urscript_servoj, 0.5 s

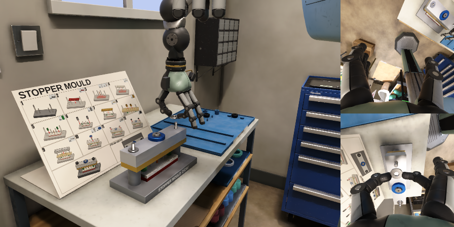R joints 89 28 -110 108 -71 -7 16, 457 -115 158, 0 0 -100, -89 45 -1, 21, tips 0 -21 129, 23 83 143, 0 17 130, -23 83 142. L joints 151 50 -125 136 -74 36 -101, 373 241 446, 0 0 -100, 0 -100 0, 126, tips 0 76 145, 23 -74 147, 0 -74 147, -23 -74 147. Torso joints 926. Base. Camera 355 640 418, 15 -94 -31, -99 -15 1
servoj([1.5592, 0.4858, -1.9241, 1.8835, -1.2319, -0.1262, 0.2710]) # right
rq_move(213) # right
set_thumb([0.000, -0.021, 0.129]) # right
set_index([0.023, 0.083, 0.143]) # right
set_middle([0.000, 0.017, 0.130]) # right
set_ring([-0.023, 0.083, 0.142]) # right
servoj([2.6412, 0.8659, -2.1867, 2.3717, -1.2928, 0.6274, -1.7568]) # left
rq_move(0) # left
set_thumb([0.000, 0.076, 0.145]) # left
set_index([0.023, -0.074, 0.147]) # left
set_middle([0.000, -0.074, 0.147]) # left
set_ring([-0.023, -0.074, 0.147]) # left
set_torso([0.926])
set_base([0.000, 0.000, 0.0000])

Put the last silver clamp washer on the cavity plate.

servoj([1.5571, 0.4913, -1.9257, 1.8848, -1.2297, -0.1289, 0.2664]) # right
rq_move(243) # right
set_thumb([0.000, -0.018, 0.128]) # right
set_middle([0.000, 0.012, 0.128]) # right
set_base([0.000, 0.000, 0.0005])
